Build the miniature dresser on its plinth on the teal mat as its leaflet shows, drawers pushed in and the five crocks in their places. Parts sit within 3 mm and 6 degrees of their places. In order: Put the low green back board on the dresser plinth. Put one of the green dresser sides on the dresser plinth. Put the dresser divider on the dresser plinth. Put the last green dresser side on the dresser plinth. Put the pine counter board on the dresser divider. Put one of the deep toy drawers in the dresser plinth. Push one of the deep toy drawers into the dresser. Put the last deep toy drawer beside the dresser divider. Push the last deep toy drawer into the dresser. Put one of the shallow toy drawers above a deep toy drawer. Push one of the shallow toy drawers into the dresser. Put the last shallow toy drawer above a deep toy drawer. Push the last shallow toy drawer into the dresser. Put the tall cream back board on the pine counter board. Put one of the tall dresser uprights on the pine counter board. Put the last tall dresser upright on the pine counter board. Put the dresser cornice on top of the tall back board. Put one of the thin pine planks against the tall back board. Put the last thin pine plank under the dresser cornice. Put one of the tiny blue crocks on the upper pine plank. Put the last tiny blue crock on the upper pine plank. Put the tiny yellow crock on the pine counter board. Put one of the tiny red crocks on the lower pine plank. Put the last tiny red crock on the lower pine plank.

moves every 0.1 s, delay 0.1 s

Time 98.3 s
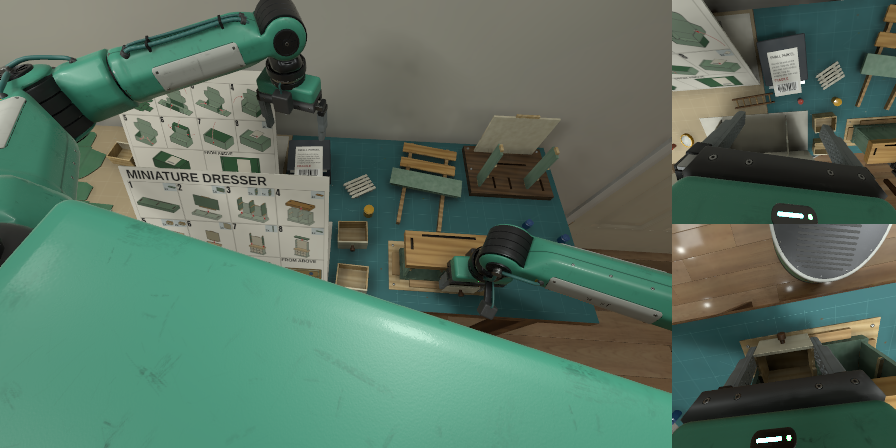C563 R569679302499600500400499506089e642592254 L475626374500600500595500468110e388580339

hold
R500499498501500500500
R500501491507500499500e504499491
R500502483513500499500e507500479
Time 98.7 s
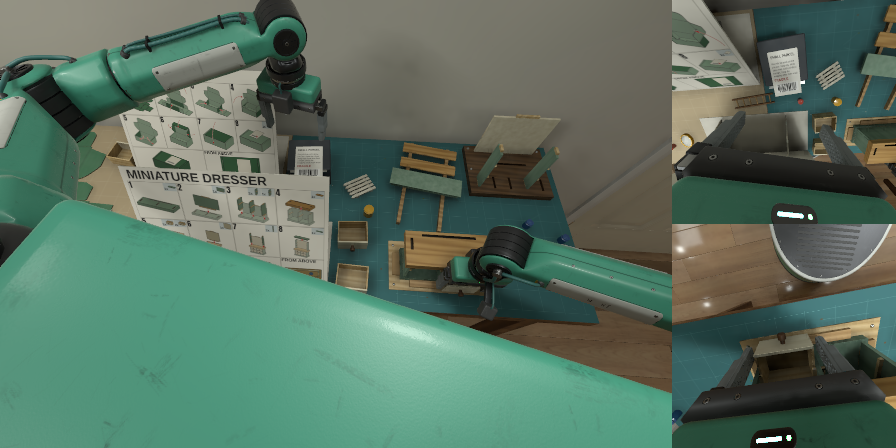C563 R569679300500600504400500506090e643592251 L475626373500600500595500468110e388580339

R501501478518500499500
R504501477518500498500
R513500483511500499500
R522499491504500500500
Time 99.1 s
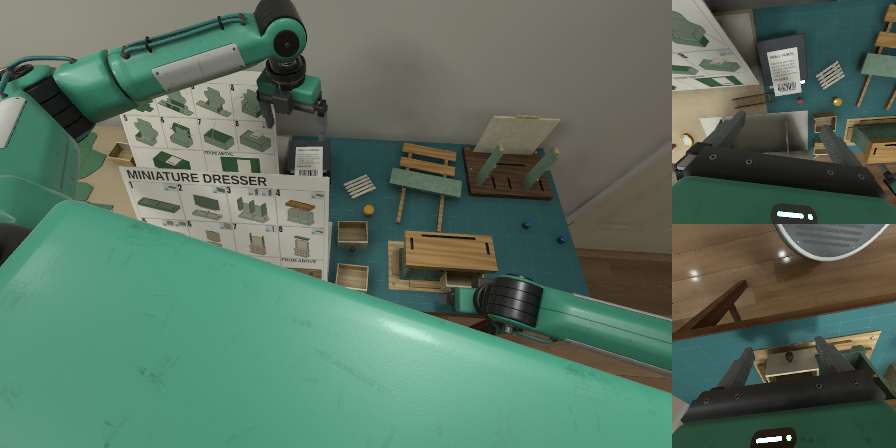C563 R571680292502596527400500506090e647593238 L475626374500600500595500468110e388580340

R524500498
R520500502
R513499507
R506499510e501495507
